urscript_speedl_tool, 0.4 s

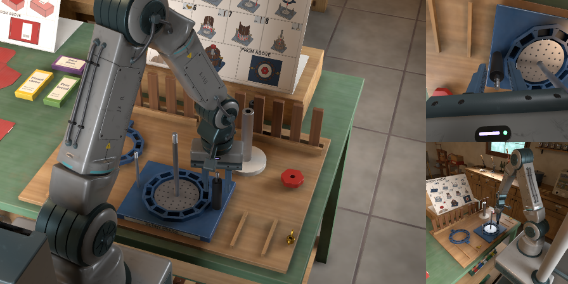R 16 1085 1093, 1 100 0, -100 1 8, 36. Base. Camera 1186, 0 66 75, 100 -1 0

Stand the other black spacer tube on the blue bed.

speedl(in_tool([-0.022, -0.007, -0.089, 0.00, 0.00, 0.00]), a=5)
rq_move(172)
set_base([0.000, 0.000, 0.000])
